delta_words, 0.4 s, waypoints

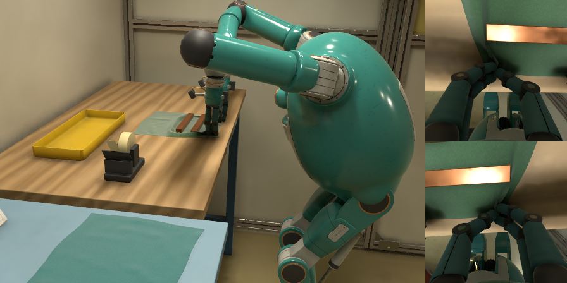R 42 487 1513, -1 100 0, 18 1 98, 0, tips 0 -6 145, 12 9 147, -12 3 147. L 17 486 1373, 0 100 0, 19 0 98, 0, tips 0 7 146, 12 -8 147, -12 -7 147. Base. Camera 1364, 1 36 93, 100 -3 0

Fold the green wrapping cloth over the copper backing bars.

R left 24 up 26 away 8 tipnear 1 tipright 2t500518492i500488495m500491495 L left 25 up 26 away 1 tipnear 1 tipright 2t500482491i500514494m500512494 B500500500
